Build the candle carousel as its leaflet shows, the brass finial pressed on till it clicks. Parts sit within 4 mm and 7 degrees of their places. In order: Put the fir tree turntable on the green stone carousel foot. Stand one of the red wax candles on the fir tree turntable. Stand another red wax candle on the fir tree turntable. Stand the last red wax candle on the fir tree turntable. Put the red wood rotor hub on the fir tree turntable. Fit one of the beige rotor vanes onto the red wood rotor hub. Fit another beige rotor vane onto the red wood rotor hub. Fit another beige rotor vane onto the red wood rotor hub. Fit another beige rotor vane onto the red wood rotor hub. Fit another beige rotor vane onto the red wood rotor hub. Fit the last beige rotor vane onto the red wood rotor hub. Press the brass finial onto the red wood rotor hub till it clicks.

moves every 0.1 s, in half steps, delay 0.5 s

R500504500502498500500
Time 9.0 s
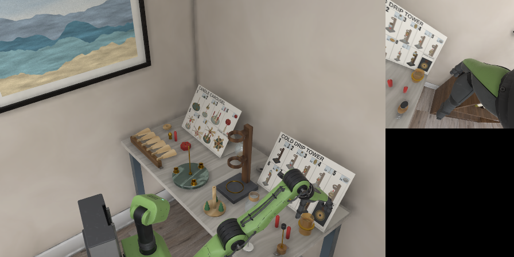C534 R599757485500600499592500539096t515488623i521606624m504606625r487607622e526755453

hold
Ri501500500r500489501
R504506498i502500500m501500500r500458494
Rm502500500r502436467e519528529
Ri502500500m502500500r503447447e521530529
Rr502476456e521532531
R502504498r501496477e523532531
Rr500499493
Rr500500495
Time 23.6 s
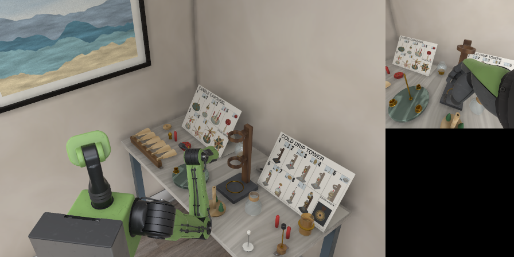C534 R504762571486588545580483558034t515523624i523571625m506572625r490540566e494788495

R498502504
hold
R498502500500500500500
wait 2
R510520490494502500500
R517542477488506501500
R522564465484508501500
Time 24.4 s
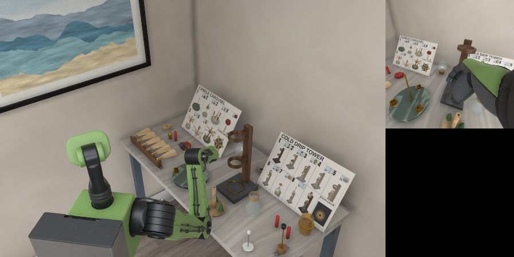C534 R504762572485588545580483558034t515523624i523571625m506572625r490540566e494788495

R522576459480510501500
R526580457476512503500
R528578459476514503500
R529566469480512503500
R523550481486510503500
R514526491
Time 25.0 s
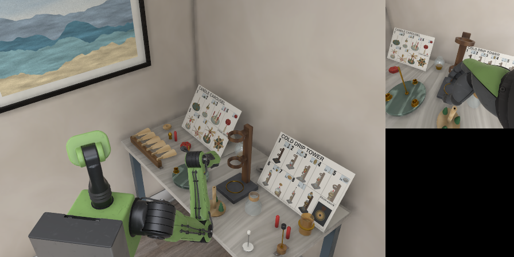C534 R507772566487592538582489556034t515523624i523571625m506572625r490540566e496791488

R506510496
hold
hold
R500502500
hold
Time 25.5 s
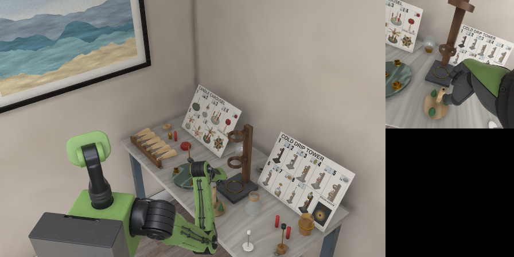C534 R514789558487596523588500548034t515523624i523571625m506572625r490540566e499794480

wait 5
R502516508500498500500
R503530518500496500500
R501538518498494500500
R499538514500494500500t500503500i500497500m500497500
R496536508500494500500t500504500i500496500m500496500
R496530506
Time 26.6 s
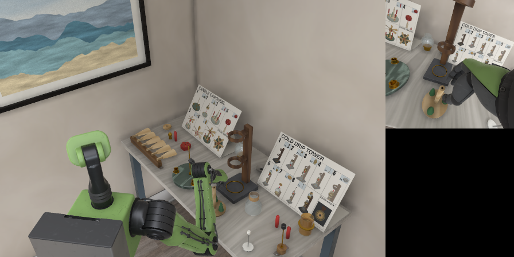C534 R514790558488597523588500548034t515523624i523571625m506572625r490540566e499794480

R498518504500498500500t500503500i500496500m500496500
Rt500503500i500496500m500496500
Ri500496500m500496500
Rt500503500i500496500m500496500
Rt500503500i500496500m500496500
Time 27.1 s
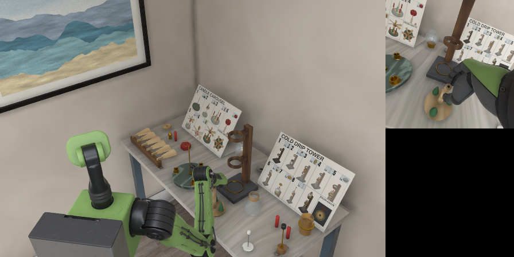C534 R514798562486597521585500553027t515526624i523568625m506568625r490540566e497796478

Rt500503500i500496500m500496500
Rt500503500i500496500m500496500
Rt499503500i500496500m500496500
Rt499499500i500496500m500496500
Ri500495500m500501500
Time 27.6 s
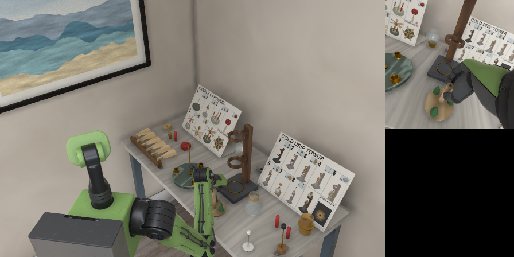C534 R513799562486597521585500553018t515530624i523562625m506562625r490540566e497797477

Rt500503499i500499499m500499499
Rt501509498i500499499m500498499r500500498
Rr500500497
Rt501506499
Rt501506499i499497499m500497499r500500497
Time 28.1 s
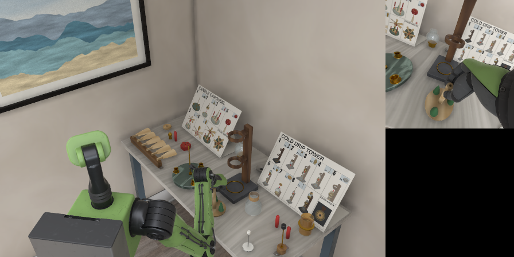C534 R513799562486597521585500553013t515530624i524557626m506558625r490540566e497797477

Rt500507498m500496498r500500497
hold
Ri499496499m500496498r500501497
hold
hold
R500484500t501507498r500501498
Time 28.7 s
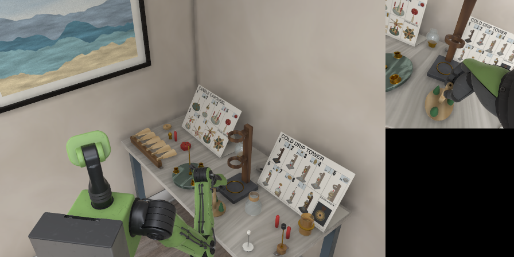C534 R513799562486597521585500553011t516533624i524558625m506559625r490540562e497797477

R498464500502502500500
R494450506
R487448515504498502500
R473440531506492502500t501508498m500496499r500501499
R462432544508486504500t501509498i499495499
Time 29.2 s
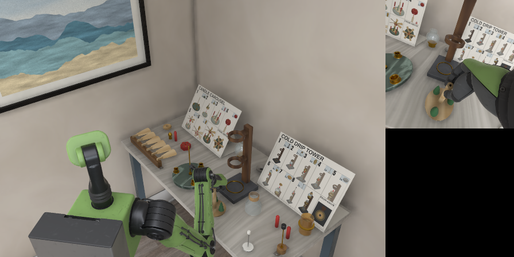C534 R514799562486597521585501553010t515533624i523557625m506558625r490541559e497796478

R457424556508482504500t501510497i499495498m500495498r500501499
R455420560510480502500i499494498
R457418562508480502500r500500499
R459416564506478500500
R461414566506478498500
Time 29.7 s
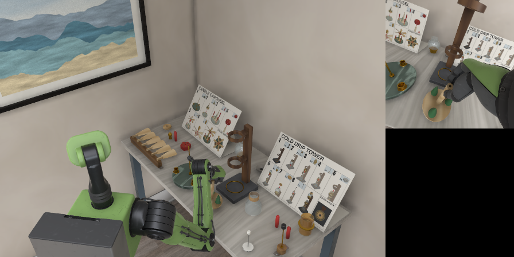C534 R510784566484596525583499556010t516533624i523557625m506558625r490543557e494791490

R465414566504478498500
R467412566502478496500
R471412567500478494500
R473414569498478494500
R477418571496480494500
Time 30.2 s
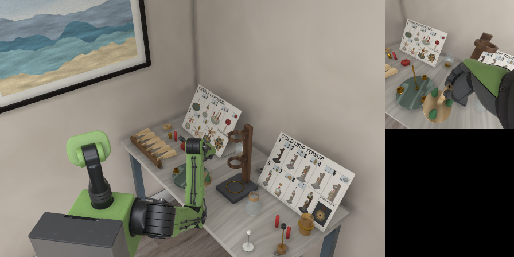C534 R498763583479594527571496570009t516533624i524557625m506558625r490543556e486777510

R483428569496482494500
R487444567494486496500
R493472562492490500500
R499498556494492502500
R506532538498496502500
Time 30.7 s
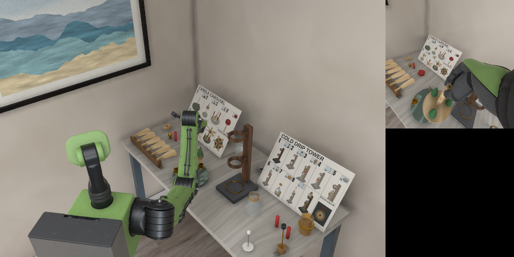C534 R489740602478595521556494583009t516533624i524557625m506558625r490543556e481751527

R515556517500498504500
R528562499
R536548488
R534530488
hold
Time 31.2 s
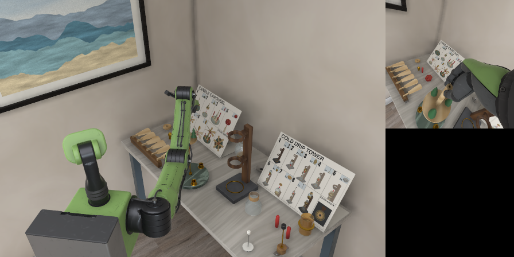C534 R481731621479597511546500589009t516533624i524557625m506558625r490543556e477730532

hold
R526500493500498502500
hold
R536498488
R543498486500500502500
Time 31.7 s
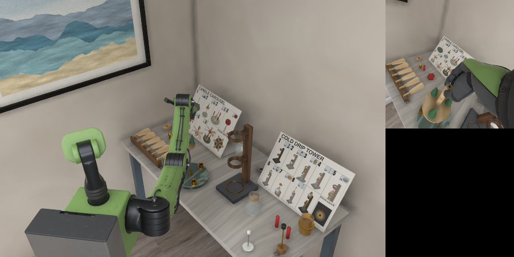C534 R480743623478597512546500589009t516533624i524557625m506558625r490543556e477738531

R549500484500502504500
R549500486500502504500
R547502486502502502500
R545500486502502502500
R543506484
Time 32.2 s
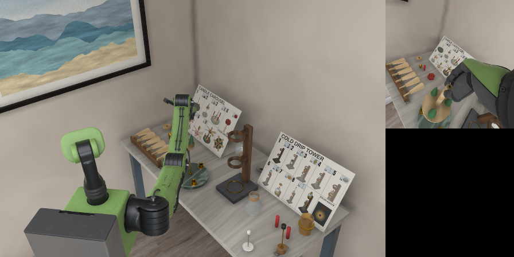C534 R480744623479597511547500589009t516533624i524557625m506558625r490543556e477738531

R541508484
R537512486
R534516488
R534516488
hold
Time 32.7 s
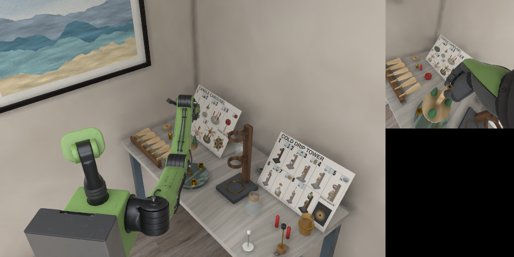C534 R485744622479597512550500587009t516533624i524557625m506558625r490543556e479739530

hold
hold
R532502489t499509498
R532492489
R532486489
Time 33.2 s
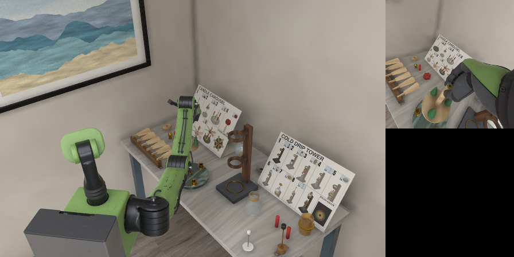C534 R486745622479597513550499587009t516534624i524557625m506558625r490543556e480740530

R532482489
R531486487
hold
hold
hold
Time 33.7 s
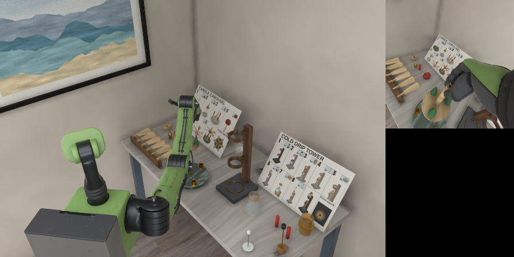C534 R486744622479597512550500587009t515533624i524557625m506558625r490543556e480738530

R533506484
R535510480500500504500
R535512480t501510497
R535510482
R533512484
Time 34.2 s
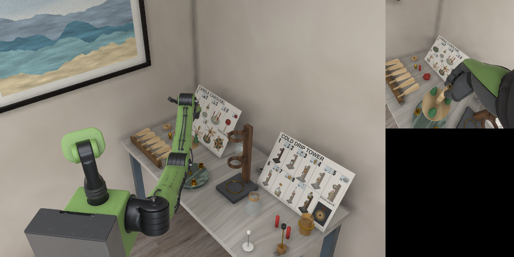C534 R486742622479597512550500587009t515533624i524557625m506558625r490543556e480737530

R533514486
R533514486
R533512486
hold
hold
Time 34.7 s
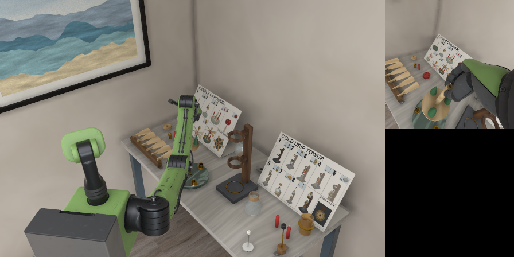C534 R486744621479597512551500586009t515533624i524557625m506558625r490543556e480740530

hold
R524516491502486496500
R518532493501478488500
R520556491500480492500
R526572491500490498500
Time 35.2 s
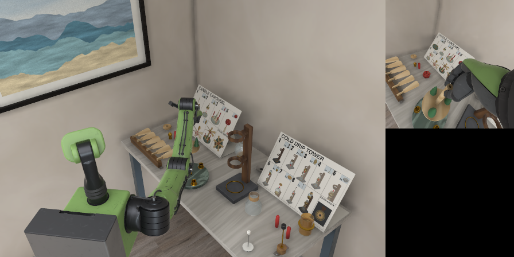C534 R486747621479597512551500586009t515533624i524557625m506558625r490543556e480742529

R530586489
R532590489
R532592491t502510497m500494498
R532592491
R532586491
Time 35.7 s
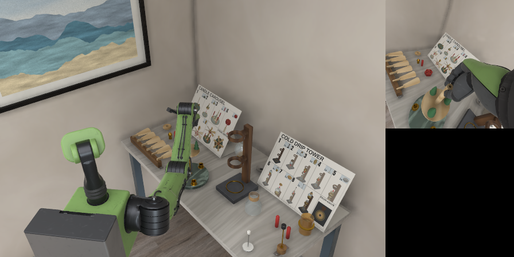C534 R484757621485598510541497591009t515533624i524557625m506558625r490543556e478749528

R532578491502496502500t501508498m500496498
R532560491t500507498i499496498
R530542489500498502500
R530520489
Ri499496499r500500501
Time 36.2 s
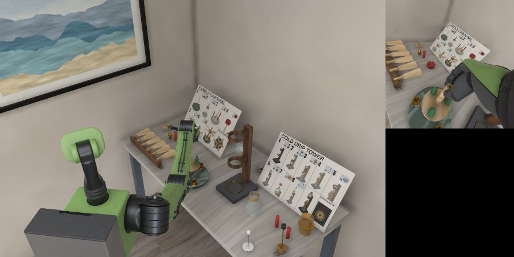C534 R484781621484598510541498591009t516533624i524557625m506557625r490543556e477762523

R532502491
hold
Rt500505499i499497499m500497499
Rt500502500i500499500m500499500
Rt500499500i500501500m500501500
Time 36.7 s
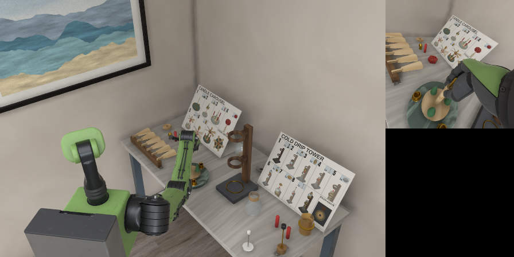C534 R484790621485598510540497592010t516533624i524557625m507558625r490543556e477766521

Rt500498500i500502500m500503500
Rt500497500i500503500m500504500
Rt500496500i500504500m500505500
Rt500491500i500512500m500511500r500498504
Rt499493500r500498506
Rr500497507
Rr500499505
Rr500500504
Rr500500502
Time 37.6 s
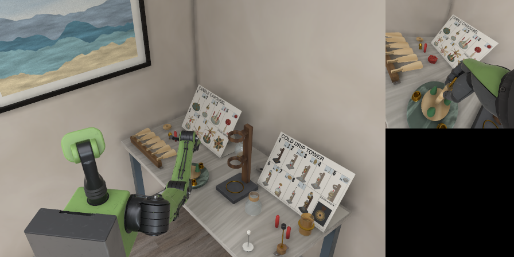C534 R484790621485598510540497591019t516528625i524561626m507562625r490543557e477766521

hold
hold
R530496491
R530478491
R530454491
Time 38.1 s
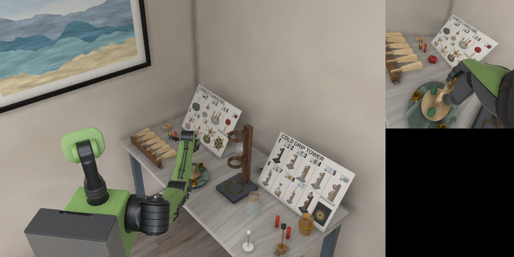C534 R484790621485598510540497591034t515522625i524571626m507571625r490540566e477766521

R532434491
R532426489
R532430489
R532444491
R532470491
hold
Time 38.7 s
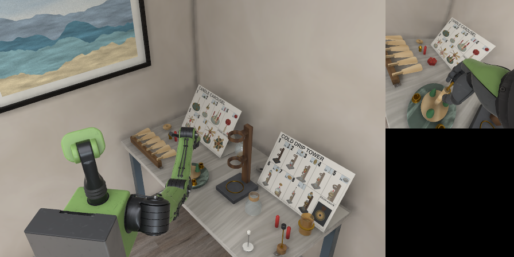C534 R484782621485598510540497591034t515522625i524571626m507571625r490540566e477763522

hold
hold
Rt500497500i500505501m499496498
Rt499486502i497516502m498484487
Rt500474500i496527500m499474469
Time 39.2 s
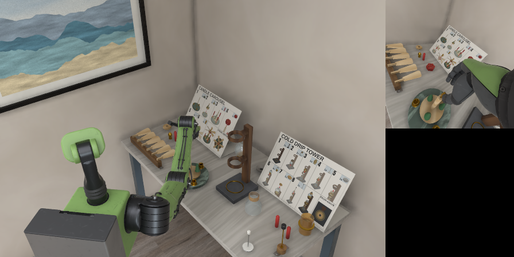C534 R484770621485598510540497591034t515522625i524571626m507571625r490540566e478757525

Rt500471498i492528497m500477460
Rt501478497i494519496m501489468
Rm501498480
Rm501500491
Rm500500495
hold
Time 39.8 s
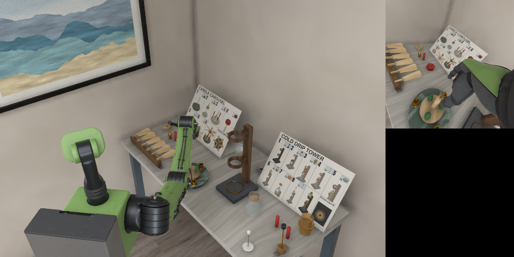C534 R484770621485598510540497591057t515500625i520597626m505546596r490540566e477757525

hold
hold
hold
hold
hold
hold
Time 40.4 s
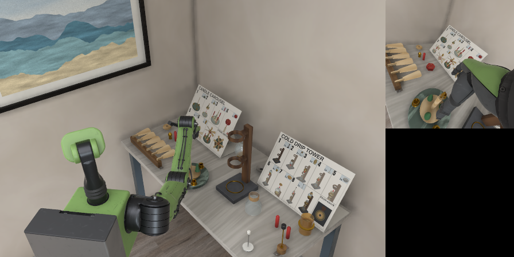C534 R484770621485598510540497591072t515488623i516606624m506544575r490540566e477757525

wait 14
R542496466504500500500t499513502i499485502
R551492440508502498500t499516502i499482502
R564490413512502493500t500515501i500484501
R570486401512502489500t500509500i500488500
R568488409508500490500t500508499i500489500
R561492423504498490500t500512500i500488500
R557494433504498490500t500511500i500490500
R555494431503498488500t500511500i500495500
R560492413503498484500t500499500
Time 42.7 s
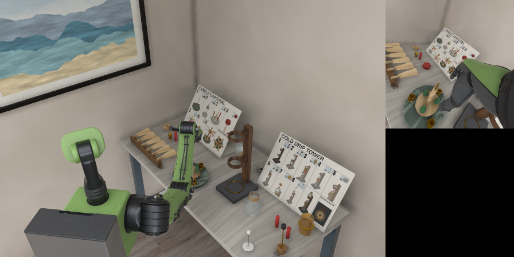C534 R490768607491598517542488590046t515505625i515586625m506544575r490540566e481771517

R565490393503498476500t500503499i500492499m500500498r500500499
R567492385501498470500t500503500i500498500m501500500r500500501
R565494383499496468500t500505499i500496499m500500499r501500500
R565496387494496464500t500502500i500502500m500500501r500500501
R565500395490498462500t500501500
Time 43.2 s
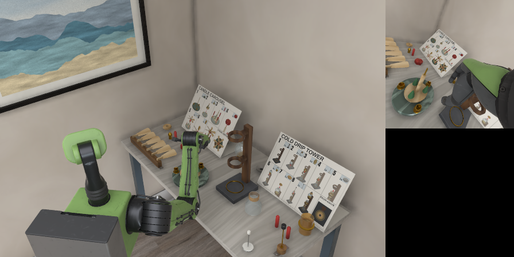C534 R499765590503598522540479589026t515518625i515574626m506543575r490540566e486780508

R566506409484500463500
R565512425480502465500
R569522441478504467500
R578530448477508471500
R590538456475512477500
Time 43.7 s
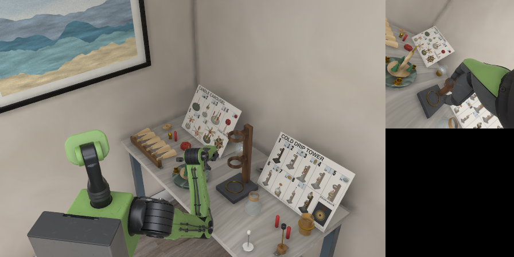C534 R514763561532592521530469590022t515521624i515571625m506543574r490540566e500788491

R597544466475516483500
R597550472477518489500
R593554474482520493500
R591558472486522497500
R589560468488524499500
